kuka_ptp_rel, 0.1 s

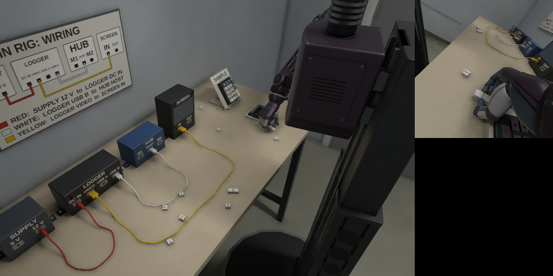R joints -28 86 -36 105 142 -25 -98, 193 -308 4, -21 12 -97, 51 86 0, 7, tips 15 22 90, 15 48 92, 6 36 61, -8 33 54, -18 33 49. Torso joints 738. Base. Camera 74 677 730, 29 -72 -63, -92 -38 0

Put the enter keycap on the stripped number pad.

PTP_REL {A1 -0.08, A2 3.45, A3 -1.23, A4 1.13, A5 7.39, A6 -0.10, A7 -5.98}
GRIP(6.5)
